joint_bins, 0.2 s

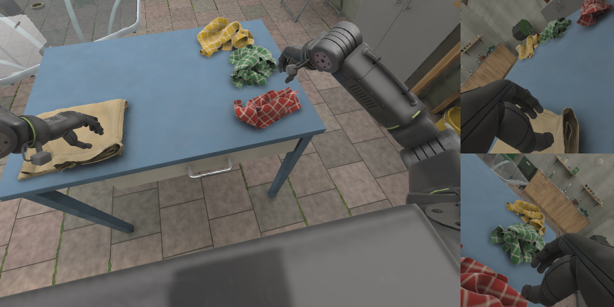R joints 37 52 -29 111 40 -72 32, 570 -274 932, 17 1 -98, 98 8 17, 26, tips 12 20 104, 18 59 105, 3 59 105, -11 59 102, -23 61 92. L joints 45 78 -57 117 77 -39 2, 484 277 891, 11 -8 -99, -81 58 -14, 30, tips 13 -18 104, 17 -61 106, 3 -60 105, -10 -61 102, -24 -62 92. Torso joints 678. Base. Head -12 60. Camera 118 -14 1331, 49 -10 -87, -21 -98 0

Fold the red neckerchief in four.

128 128 128 128 128 128 128 83 128 128 128 128 128 128 128 128 128 128 128 128 128 128 128 128 128 128 128 128 128 128 94 128 128 128 128 128 128 128 128 128 128 128 128 128 128 128 128 134 80 128 128 128
